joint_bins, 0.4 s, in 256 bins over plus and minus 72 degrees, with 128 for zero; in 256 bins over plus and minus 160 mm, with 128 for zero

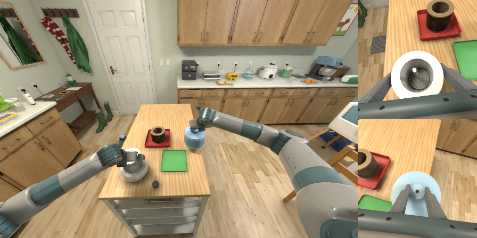R joints 62 47 -66 107 -138 79 60, 728 -290 166, 58 -5 -81, -9 -100 0, 40. L joints 51 36 -66 118 -147 86 59, 639 135 106, 55 -11 -83, -19 -98 0, 124. Torso joints 820. Base. Camera 142 -23 703, 79 -20 -58, -25 -97 0

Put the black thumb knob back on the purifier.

132 122 128 135 130 135 127 1 130 130 130 136 131 134 130 254 128 128 128 128
